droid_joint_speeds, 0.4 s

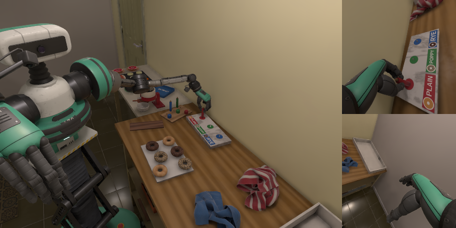R joints -5 132 36 100 117 -71 33, 447 -262 538, 0 0 -100, 100 0 0, 96, tips 15 -12 123, 21 106 124, 4 106 125, -13 107 122, -28 104 102. L joints 6 61 29 44 74 -65 -54, 338 756 91, -1 2 -100, -100 -9 1, 7, tips 15 -36 124, 23 -57 124, 5 -57 124, -10 -41 58, -21 -40 53. Torso joints 371. Base. Camera 785 -367 841, -44 71 -55, 85 53 0

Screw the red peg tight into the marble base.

[0.00, -0.01, 0.00, 0.00, 0.00, 0.00, 0.00, 0.00, 0.000, 0.000, 0.000, 0.000, 0.000, 0.000, 0.000, 0.000, 0.000, 0.000, 0.000, 0.000, 0.000, 0.000, 0.000, 0.01, 0.00, 0.01, -0.03, 0.04, -0.03, -0.11, 1.00, -0.003, 0.001, 0.001, 0.000, 0.000, 0.000, 0.000, 0.000, 0.000, -0.002, -0.004, -0.006, -0.001, -0.002, -0.004, 0.000, 0.000, 0.000, 0.000]
